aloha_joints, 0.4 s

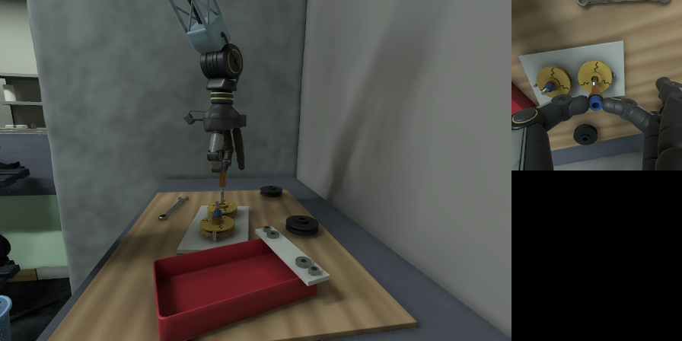R joints -6 41 27 105 -27 41 -23, 647 291 155, 0 0 -100, 32 95 0, 16, tips 0 -22 158, 30 97 176, 0 17 160, -30 99 175. Torso joints 542. Camera 629 -373 299, 16 96 -21, 99 -16 2
[-0.104, 0.713, 0.476, 1.826, -0.478, 0.715, -0.397, 0.11, 0.000, -0.022, 0.158, 0.030, 0.097, 0.176, 0.000, 0.017, 0.160, -0.030, 0.099, 0.175, 0.542]

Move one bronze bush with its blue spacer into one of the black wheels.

[-0.118, 0.807, 0.552, 1.629, -0.524, 0.856, -0.603, 0.01, 0.000, -0.014, 0.154, 0.030, 0.096, 0.176, 0.000, 0.005, 0.153, -0.030, 0.095, 0.177, 0.542]
